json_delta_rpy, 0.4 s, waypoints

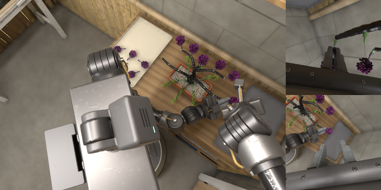R 479 7 1293, 47 28 -84, 88 -6 48, 36. L 572 75 991, 98 11 -14, -5 90 43, 7. Base. Camera 136 -67 1983, 4 28 -96, 96 -27 -4

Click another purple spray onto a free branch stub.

{"right": {"position": {"x": -0.2, "y": -0.1, "z": 0.1}}, "left": {"position": {"x": -2.3, "y": 3.7, "z": -10.1}, "grip": 0.00}, "base": {"forward": -0.1, "left": 0.0, "turn_left": 0.0}}
